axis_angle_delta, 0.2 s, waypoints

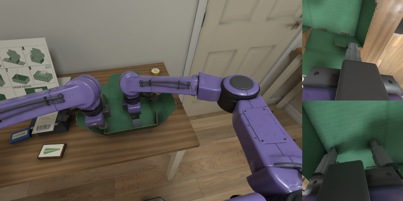R 512 -23 15, 0 0 -100, 100 -1 0, 84. L 445 106 85, 9 0 -100, -100 1 -9, 0. Base. Camera 122 -16 569, 64 -13 -76, -21 -98 0

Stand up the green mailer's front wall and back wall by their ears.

right position: 0.0 0.0 -1.1; rotation: -0.60 0.80 0.01 0.2; gripper: 8.4
left position: 2.4 0.0 -0.7; rotation: -0.88 -0.34 0.34 0.1
